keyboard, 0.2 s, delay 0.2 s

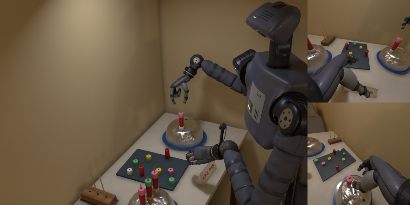R 70 863 1588, 2 91 -41, -100 0 -4, 22, tips 15 21 124, 15 73 125, 6 43 74, -10 40 65, -22 39 59. L 147 981 1287, 7 75 66, 99 0 -11, 96, tips 15 12 123, 21 -106 124, 4 -106 125, -13 -107 122, -28 -104 102. Camera 1907, -3 48 88, 100 7 0

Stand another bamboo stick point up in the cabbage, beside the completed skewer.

R> a23 r1 s27 i1 x7
